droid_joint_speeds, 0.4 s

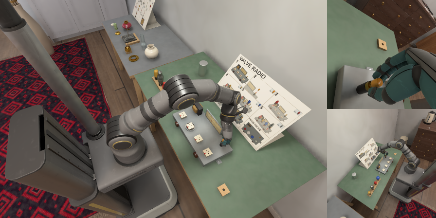R joints 14 47 14 84 138 -77 -37, 486 -138 91, 0 0 -100, -59 -81 0, 15, tips 12 24 104, 19 51 106, 6 52 105. Torso joints 585. Base. Camera 107 -347 835, 22 55 -81, 90 -43 -5

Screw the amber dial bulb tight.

[0.15, -0.58, 0.01, 1.05, -1.11, 1.24, -0.71, 0.76, 0.000, 0.000, 0.000, 0.003, 0.005, -0.001, 0.000, 0.000, 0.000, 0.000, 0.000, 0.000, 0.000]
